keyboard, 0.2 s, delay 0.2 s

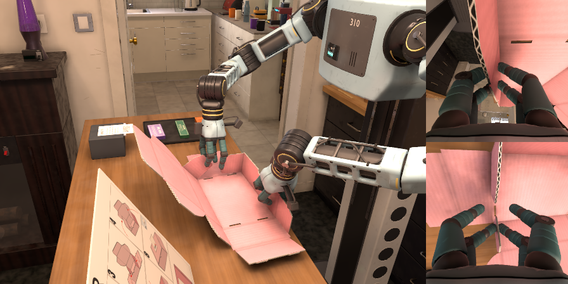R 4 515 882, 1 98 -17, 32 -17 -93, 39, tips 19 -28 131, 19 28 131, -19 7 126, -19 -7 126. L 155 527 740, -8 87 49, -97 5 -24, 0, tips 19 6 130, 19 -6 130, -19 -6 130, -19 7 130. Base. Camera 570, 1 45 89, 100 -1 0

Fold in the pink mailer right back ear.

R> d7 f8 w1 i2 j1
